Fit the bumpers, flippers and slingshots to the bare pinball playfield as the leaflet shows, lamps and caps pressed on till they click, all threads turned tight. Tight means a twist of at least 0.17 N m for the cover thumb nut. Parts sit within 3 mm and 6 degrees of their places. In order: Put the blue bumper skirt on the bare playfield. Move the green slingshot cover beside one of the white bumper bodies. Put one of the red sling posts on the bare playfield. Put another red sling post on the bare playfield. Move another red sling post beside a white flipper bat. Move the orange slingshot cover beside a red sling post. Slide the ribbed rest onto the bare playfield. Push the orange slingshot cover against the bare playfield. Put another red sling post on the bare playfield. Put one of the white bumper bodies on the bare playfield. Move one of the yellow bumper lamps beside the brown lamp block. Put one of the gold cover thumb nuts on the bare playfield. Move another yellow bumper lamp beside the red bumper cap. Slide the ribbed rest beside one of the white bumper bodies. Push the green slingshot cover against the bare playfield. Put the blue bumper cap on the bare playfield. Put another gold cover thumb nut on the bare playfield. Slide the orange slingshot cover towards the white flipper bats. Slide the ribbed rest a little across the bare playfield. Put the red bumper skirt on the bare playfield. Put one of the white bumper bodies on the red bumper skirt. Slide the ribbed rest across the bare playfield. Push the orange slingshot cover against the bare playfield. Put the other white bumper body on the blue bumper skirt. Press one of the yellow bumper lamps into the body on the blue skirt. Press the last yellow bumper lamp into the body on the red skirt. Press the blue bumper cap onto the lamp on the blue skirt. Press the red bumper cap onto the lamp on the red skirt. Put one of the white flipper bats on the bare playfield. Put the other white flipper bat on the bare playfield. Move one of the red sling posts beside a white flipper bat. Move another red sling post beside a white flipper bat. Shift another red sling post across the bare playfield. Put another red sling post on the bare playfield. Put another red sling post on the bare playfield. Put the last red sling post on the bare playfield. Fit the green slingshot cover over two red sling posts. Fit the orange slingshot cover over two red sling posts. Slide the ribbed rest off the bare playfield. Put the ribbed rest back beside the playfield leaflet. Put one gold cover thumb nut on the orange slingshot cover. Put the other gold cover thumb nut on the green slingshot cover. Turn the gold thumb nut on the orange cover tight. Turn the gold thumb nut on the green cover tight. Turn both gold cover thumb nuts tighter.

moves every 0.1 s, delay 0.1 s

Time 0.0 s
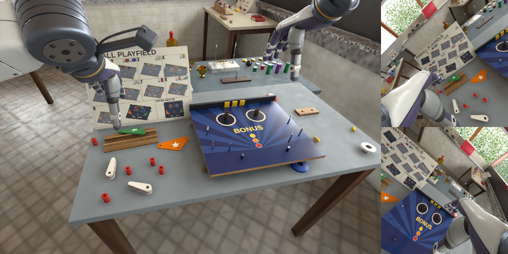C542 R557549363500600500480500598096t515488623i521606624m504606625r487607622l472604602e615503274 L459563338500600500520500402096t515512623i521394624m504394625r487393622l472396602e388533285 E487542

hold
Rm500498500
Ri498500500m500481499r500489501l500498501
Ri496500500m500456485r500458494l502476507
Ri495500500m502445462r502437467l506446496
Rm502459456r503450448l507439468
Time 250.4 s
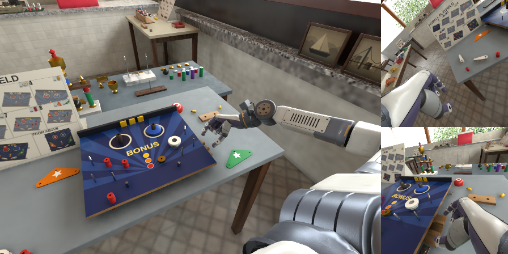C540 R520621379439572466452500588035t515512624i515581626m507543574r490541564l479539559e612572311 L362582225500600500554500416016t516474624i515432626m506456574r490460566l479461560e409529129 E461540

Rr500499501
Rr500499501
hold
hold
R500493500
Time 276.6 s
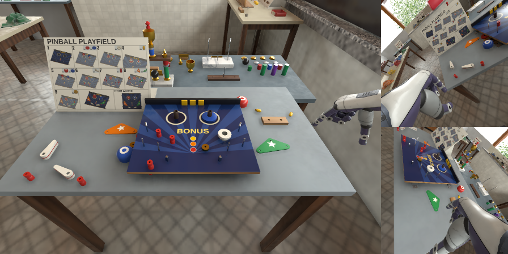C544 R605593342503600491436509576072t515488623i515606623m506543575r490540566l479539559e633581258 L375581288500600500510500400016t516474624i515432626m506456574r490460566l479461560e374528181 E487544

R479478485503521500500e505490486
R480480487504518501500e504490488
R481484489504515501500e504491490
R483487491504511502500e503492492
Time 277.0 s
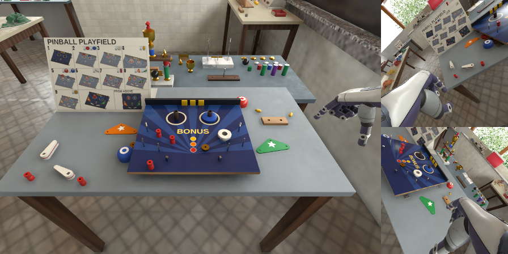C544 R595584336502600497461504592072t515488623i515606623m506543575r490540566l479539559e635577253 L375581288500600500510500400016t516474624i515432626m506456574r490460566l479461560e374528181 E487544

R487490492503509502500e502494494
R491494494502506501500e501496497
R495497497e501497498
hold
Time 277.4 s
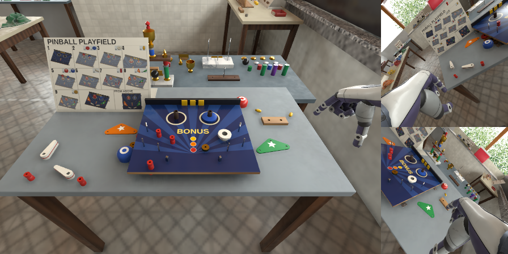C544 R591581334501600500470500595072t515488623i515606623m506543575r490540566l479539559e635575251 L375581288500600500510500400016t516474624i515432626m506456574r490460566l479461560e374528181 E487544

R500500500500500501500
R500500500
hold
hold
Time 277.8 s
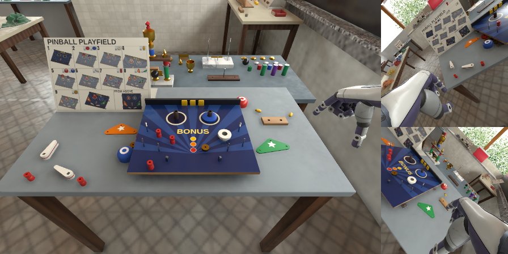C544 R591581334500600500470500595072t515488623i515606623m506543575r490540566l479539559e635575251 L375581288500600500510500400016t516474624i515432626m506456574r490460566l479461560e374528181 E487544

hold
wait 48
B501504497
B502510493
B504518487
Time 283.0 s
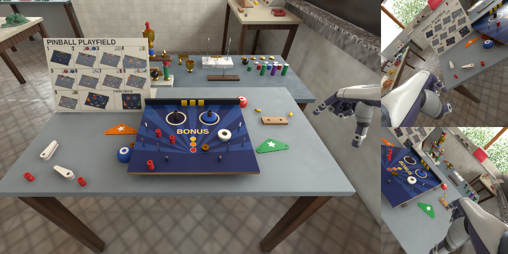C544 R591581334499600500470500595072t515488623i515606623m506543575r490540566l479539559e635575251 L375581288500600500510500400016t516474624i515432626m506456574r490460566l479461560e373528181 E487544

B505526482
B507533477
B508540472
B508546468
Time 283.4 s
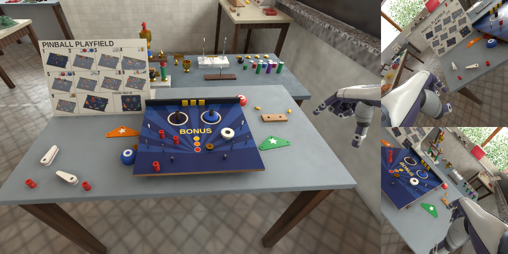C544 R591581334499600500470500595072t515488623i515606623m506543575r490540566l479539559e637576253 L375581288500600500510500400016t516474624i515432626m506456574r490460566l479461560e376528180 E487544

B508553463
B507559460
B506564457
B505567455
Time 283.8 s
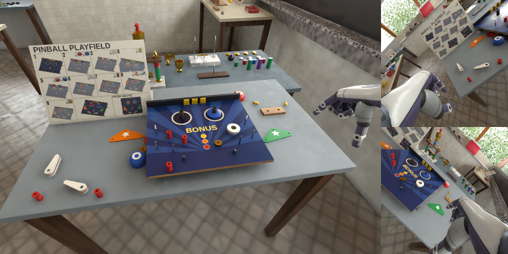C544 R591581334499600500470500595072t515488623i515606623m506543575r490540566l479539559e638576254 L375581288500600500510500400016t516474624i515432626m506456574r490460566l479461560e378528180 E487544

B503571452
B500573451
B497575450
B495575450
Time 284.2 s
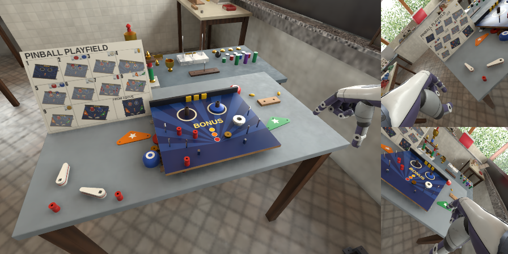C544 R591581334500600500470500595072t515488623i515606623m506543575r490540566l479539559e635576251 L375581288500600500510500400016t516474624i515432626m506456574r490460566l479461560e373528181 E487544

B493574450
B490571452
B487568454
B486565455
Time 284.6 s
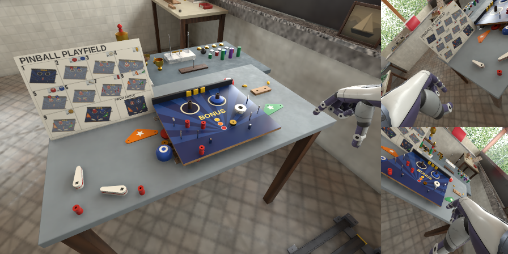C544 R591581334500600500470500595072t515488623i515606623m506543575r490540566l479539559e636576251 L375581288500600500510500400016t515474624i515432626m506456574r490460566l479461560e374528181 E487544

B485561458
B484555461
B485548466
B486541470
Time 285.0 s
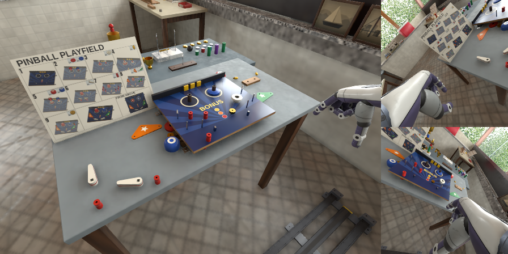C544 R591581334500600500470500595072t515488623i515606623m506543575r490540566l479539559e637576254 L375581288500600500510500400016t516474624i515432626m506456574r490460566l479461560e376528182 E487544

B487535474
B489528479
B491521484
B494514490
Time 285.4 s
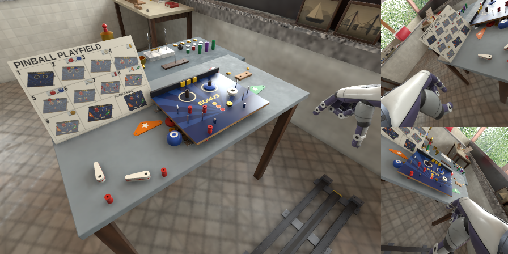C544 R591581334500600500470500595072t515488623i515606623m506543575r490540566l479539559e636576251 L375581288500600500510500400016t515474624i515432626m506456574r490460566l479461560e374528182 E487544

hold
hold
hold
hold
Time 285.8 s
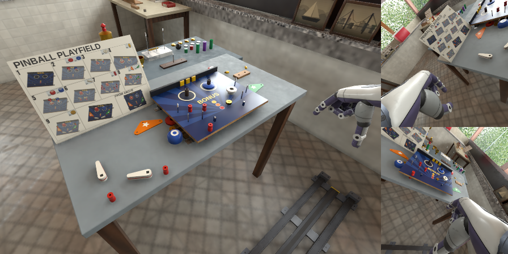C544 R591581334500600500470500595072t515488623i515606623m506543575r490540566l479539559e635575251 L375581288500600500510500400016t516474624i515432626m506456574r490460566l479461560e373528181 E487544

hold
hold
hold
hold
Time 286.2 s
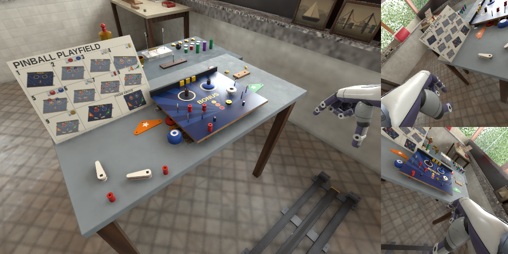C544 R591581334500600500470500595072t515488623i515606623m506543575r490540566l479539559e635575251 L375581288500600500510500400016t516474624i515432626m506456574r490460566l479461560e374528181 E487544

hold
hold
L499501502
L499502506502502500500
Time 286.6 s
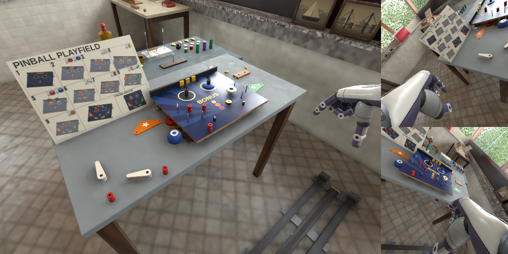C544 R591581334500600500470500595072t515488623i515606623m506543575r490540566l479539559e635575251 L375581288500600500510500400016t516474624i515432626m506456574r490460566l479461560e373528182 E487544

L498504512504504500500
L497506519507505500500e490515508
L496508526509507501500e486522512
L496510533512509502500e485524515
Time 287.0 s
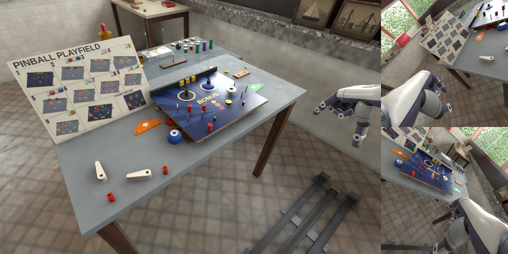C544 R591581334500600500470500595072t515488623i515606623m506543575r490540566l479539559e635576251 L374583295500600508503508400016t516474624i515432626m506456574r490460566l479461560e370533185 E487544

L497512539513511503500e483527523
L500513546515512504500e482530527
L504514552516513506500e482530533
L508516557518514507500e482532539
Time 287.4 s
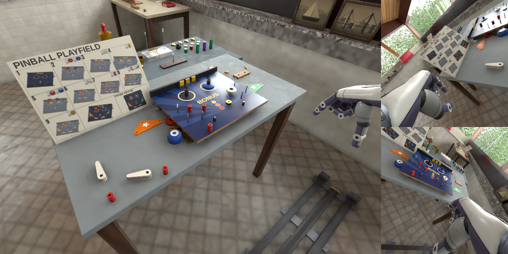C544 R591581334500600500470500595072t515488623i515606623m506543575r490540566l479539559e635575251 L375588316498595530484529406016t515474624i515432626m506456574r490460566l479461560e363544196 E487544

L514516561518516509500e485530545
L521513565520517512500
L529514566520518514500
L538511567522519516500e495523561
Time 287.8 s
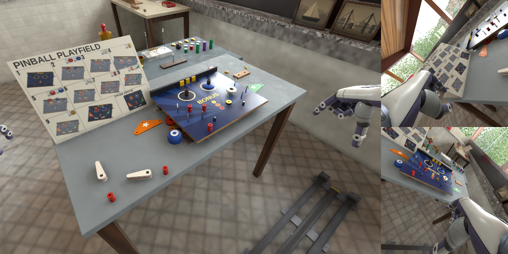C544 R591581334500600500470500595072t515488623i515606623m506543575r490540566l479539559e635576251 L382593339494585552461546420016t515474624i515432626m506456574r490460566l479461560e358556215 E487544

L545508565522519518500e499516562
L553503562523520520500e504510565
L559501557523520521500e508507565
L564497552524521522500e513499564
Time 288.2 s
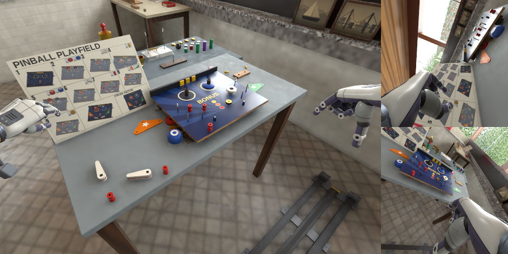C544 R591581334500600500470500595072t515488623i515606623m506543575r490540566l479539559e635575251 L402594364493564576431552450016t515474624i515432626m506456574r490460566l479461560e360561240 E487544

L565495545525521522500e517496561
L565493537524520522500e520491557
L565492529523520521500e523488553
L562492522523519520500e524487547
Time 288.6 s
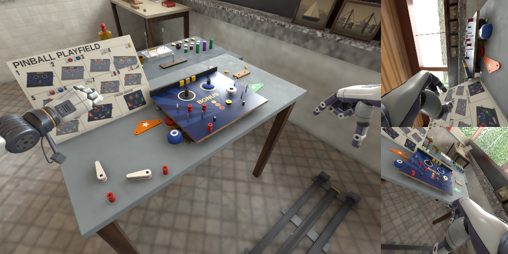C544 R591581334500600500470500595072t515488623i515606623m506543575r490540566l479539559e635575251 L428590380502535594408538488016t515474624i515432626m506456574r490460566l479461560e368558263 E487544

L558492516522518519500e524486541
L551493511519516517500e524485535
L545493507517515515500e523485531
L538494503514513513500e520488525
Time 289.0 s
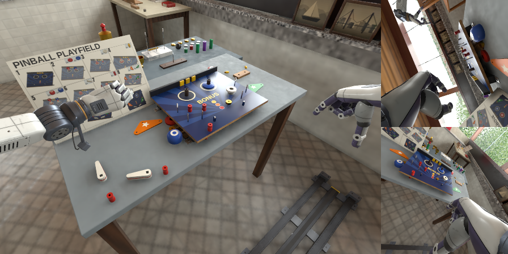C544 R591581334500600500470500595072t515488623i515606623m506543575r490540566l479539559e635575251 L450587385519511598403514517016t515474624i515432626m506456574r490460566l479461560e377552278 E487544

L530497501512511510500e516490518
L521497500509508507500e513491514
L513499500505505504500
L506499500502502502500
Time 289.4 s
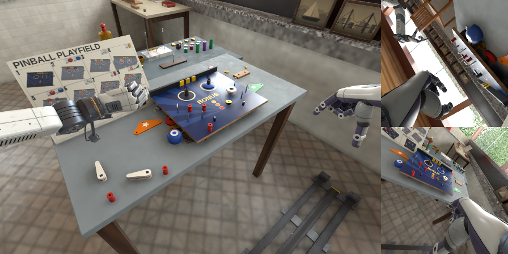C544 R591581334500600500470500595072t515488623i515606623m506543575r490540566l479539559e635575251 L460585385530500595405501530016t515474624i515432626m506456574r490460566l479461560e383549283 E487544

hold
hold
hold
L500507500
L500514500
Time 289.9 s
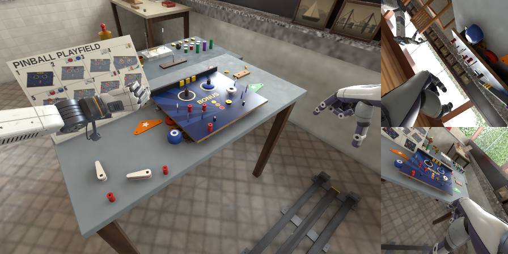C544 R591581334500600500470500595072t515488623i515606623m506543575r490540566l479539559e635575251 L460585385530500595405500530016t515474624i515432626m506456574r490460566l479461560e383549284 E487544

L500527500
L499534501
L499533500
L499523500
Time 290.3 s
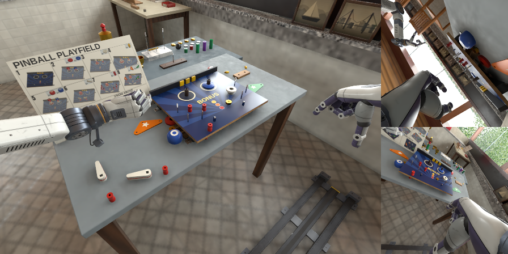C544 R591581334500600500470500595072t515488623i515606623m506543575r490540566l479539559e635575251 L460596385530500595405500530016t515474624i515432626m506456574r490460566l479461560e384557285 E487544

L500511500
hold
hold
L500500500
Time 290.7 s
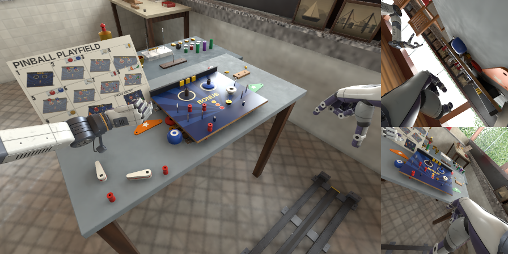C544 R591581334500600500470500595072t515488623i515606623m506543575r490540566l479539559e635575251 L460600385530500595405500530016t515474624i515432626m506456574r490460566l479461560e385559285 E487544

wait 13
L500494500e501492502
L500486500e499487500
L501472500
L500465500
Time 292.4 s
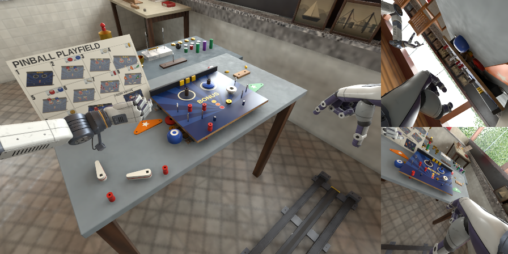C544 R591580334500600500470500595072t515488623i515606623m506543575r490540566l479539559e635575251 L460595385530500595405500530016t515474624i515432626m506456574r490460566l479461560e384554285 E487544

L500467500
L499478500
L500489500
hold
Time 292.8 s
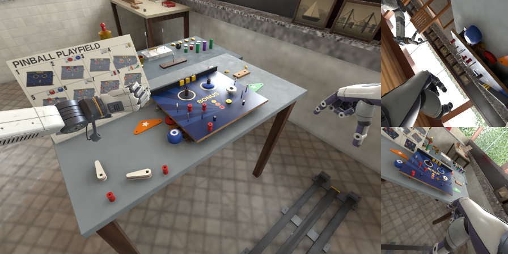C544 R591580334500600500470500595072t515488623i515606623m506543575r490540566l479539559e635575251 L460584385530500595405500530016t515474624i515432626m506456574r490460566l479461560e383549283 E487544

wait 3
L501500500
L502501500498500499500
L505502501495499498500
L508502501491498497500
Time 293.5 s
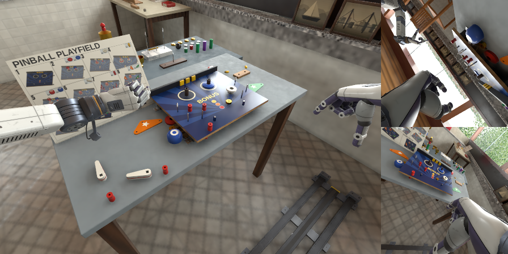C544 R591580334500600500470500595072t515488623i515606623m506543575r490540566l479539559e635575251 L461585385530503595405502530016t515474624i515432626m506456574r490460566l479461560e383548284 E487544

L511502501488497495500e502501502
L513503501485497494500e502503502
L515505500481496492500e504505505
L518506499478495491500e505506506
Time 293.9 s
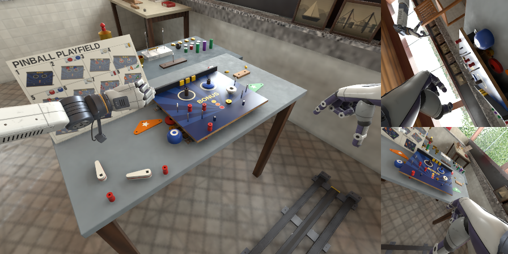C544 R591581334500600500470500595072t515488623i515606623m506543575r490540566l479539559e635576251 L466588385526523594404517522016t515474624i515432626m506456574r490460566l479461560e384550285 E487544

L520506498476493490500e505505505
L521508496474492490500e506507506
L522508494473491489500e507505506
L521509492471489489500
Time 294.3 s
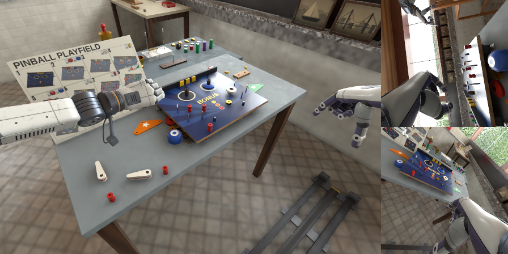C544 R591581334500600500470500595072t515488623i515606623m506543575r490540566l479539559e635575251 L473591383522547585406533506016t515474624i515432626m506456574r490460566l479461560e387552287 E487544

L520511490470487488500e507507507
L519511489470485488500
L517510489471483488500e509507508
L516511488471481488500e509507507
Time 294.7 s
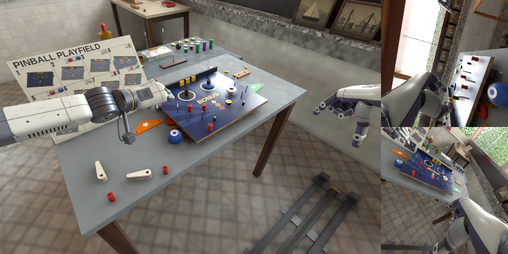C544 R591581334500600500470500595072t515488623i515606623m506543575r490540566l479539559e635575251 L481597378517575563414543472016t515474624i515432626m506456574r490460566l479461560e390555290 E487544

L514509488472478488500e509507507
L512507488473475487500e511508508
L510505489476473487500e510508507
L508503490478471487500e512508508
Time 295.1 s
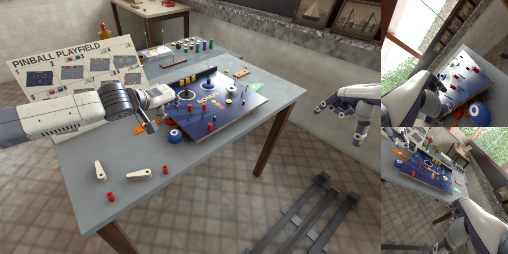C544 R591581334500600500470500595072t515488623i515606623m506543575r490540566l479539559e635575251 L486601372515592535441537428016t515474624i515432626m506456574r490460566l479461560e394558293 E487544

L507501491480470486500e511510507
L505497492483469485500e510509506
L503495493486468485500e512508507
L500494493488467485500e511508506
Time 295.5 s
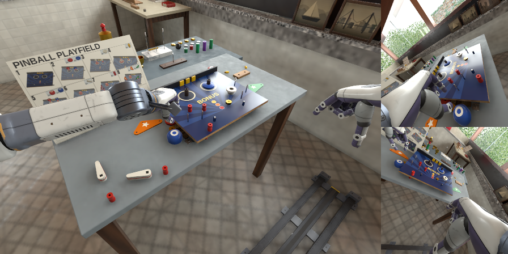C544 R591581334500600500470500595072t515488623i515606623m506543575r490540566l479539559e635575251 L487600369521595522478527406016t515474624i515432626m506456574r490460566l479461560e398561295 E487544

L499492494490467485500e511507506
L497491495493468485500
L496490496495469486500
L495490496497470486500
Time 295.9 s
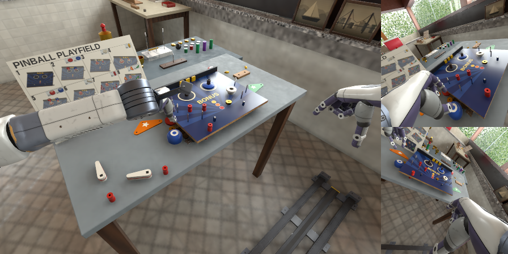C544 R591581334500600500470500595072t515488623i515606623m506543575r490540566l479539559e635575251 L487596367532592524530514406016t515474624i515432626m506456574r490460566l479461560e402565297 E487544

L494489497498471487500
L493490496500474487500
L492490496501477489500e507503503
L492492496501479490500e507502503
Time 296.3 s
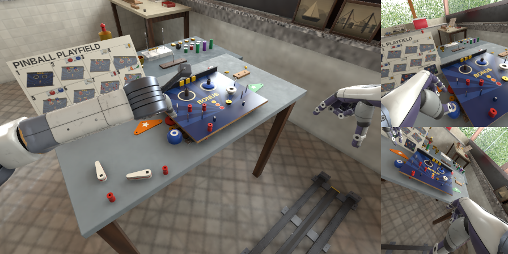C544 R591581334500600500470500595072t515488623i515606623m506543575r490540566l479539559e635575251 L484592366537587534559507419016t515474624i515432626m506456574r490460566l479461560e405568298 E487544

L494492497501482491500e506501503
L495493497501485493500
L495495498502488495500
L496496498501491496500
